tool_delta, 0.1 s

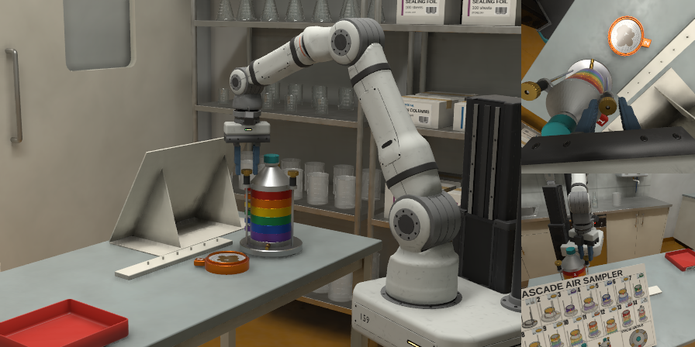R -34 404 1982, -1 100 -1, -99 -1 -16, 33. Base. Camera 621, 0 20 98, 100 0 0

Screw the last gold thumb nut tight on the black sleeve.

R500500500500500464467 B500500500
